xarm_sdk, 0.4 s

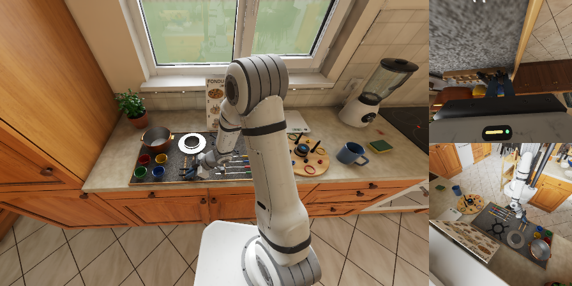R 362 335 27, -12 70 -70, -98 -17 0, 11. Base. Camera 2 161 687, 66 9 -75, 13 -99 0
arm.set_servo_cartesian([361.7, 335.2, 26.8, -179.9, 45.2, -79.9])
arm.set_gripper_position(88)
base.move(0.0, 0.0, 0.0)

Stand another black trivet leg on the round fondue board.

arm.set_servo_cartesian([360.8, 335.1, 37.5, -179.9, 45.2, -80.0])
arm.set_gripper_position(0)
base.move(0.1, 0.0, 0.0)
